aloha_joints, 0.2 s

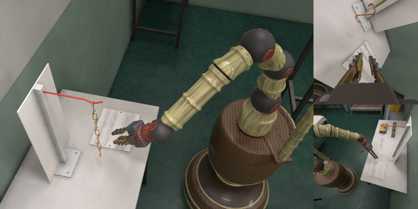R joints -19 11 27 94 -63 45 29, 691 48 105, 50 -50 -71, 39 -61 69, 21. Torso joints 25. Base. Camera 737 744 1138, -18 -62 -76, -98 20 6
[-0.339, 0.187, 0.472, 1.634, -1.094, 0.793, 0.499, 0.16, 0.025, 0.000, 0.000, 0.000]

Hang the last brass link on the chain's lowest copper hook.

[-0.301, 0.184, 0.461, 1.624, -0.978, 0.769, 0.544, 0.16, 0.025, 0.000, 0.000, 0.000]
